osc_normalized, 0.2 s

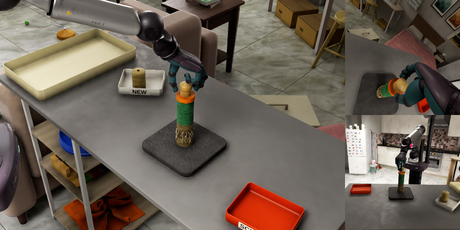R 645 121 238, -3 1 -100, 100 5 -3, 46, tips 15 17 124, 23 77 125, 6 77 126, -10 40 65, -21 39 59. Base. Camera 371 -842 889, 19 78 -60, 97 -24 0

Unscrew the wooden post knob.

[0.002, -0.005, 0.005, -0.002, -0.002, -0.623, 0.05, 0.000, 0.000, 0.000, 0.000, 0.000, 0.000, 0.000, 0.000, 0.000, 0.000, 0.000, 0.000, 0.003, -0.002, 0.008, 0.000, 0.000, 0.000]
